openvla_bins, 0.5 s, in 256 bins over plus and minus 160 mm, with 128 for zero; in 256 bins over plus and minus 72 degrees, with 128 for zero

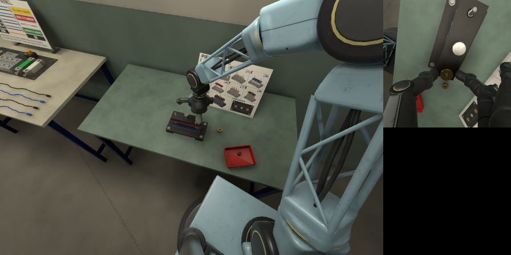R 33 -53 818, 0 51 86, -1 -86 51, 36, tips 0 -31 176, 30 115 165, 0 28 178, -30 107 171. Camera 821, 0 -51 -86

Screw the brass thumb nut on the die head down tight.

128 128 128 129 93 69 19 128 134 128 128 132 124 128 122 128 128 138 120
